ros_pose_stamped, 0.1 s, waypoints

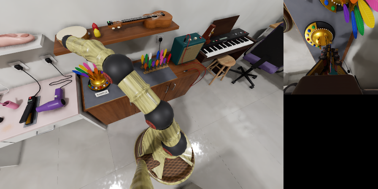R 705 261 265, 19 -52 -84, 98 14 14, 2. Base. Camera 43 176 808, 49 -15 -86, -29 -96 0
pose: {position: {x: 0.7050, y: 0.2615, z: 0.2654}, orientation: {x: 0.643, y: 0.711, z: -0.134, w: 0.254}}
gripper: {position: 0.0018}
base: {forward: 0.0000, left: 0.0000, turn_left: 0.000}

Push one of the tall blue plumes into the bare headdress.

pose: {position: {x: 0.6954, y: 0.3100, z: 0.2508}, orientation: {x: 0.638, y: 0.706, z: -0.198, w: 0.235}}
gripper: {position: 0.0000}
base: {forward: -0.0005, left: -0.0005, turn_left: 0.000}
